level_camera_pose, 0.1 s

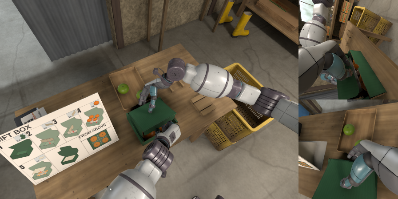R 21 813 418, -29 61 -74, -40 62 67, 86, tips 21 4 153, 30 111 155, 6 110 154. L 96 793 283, -31 78 54, -86 0 -51, 3, tips 21 -41 153, 24 -75 155, 9 -55 93. Base. Camera 910, 4 87 49, 100 -5 0
R505703354471561426460562567086t500500500i500500500m500500500 L524698321469578554414500449003t500500500i500500500m500500500 B500500500

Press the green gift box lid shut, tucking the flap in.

R505704354469563429459558570082t498504501i500499499 L524699320467576556414501448005t498502500i500499499
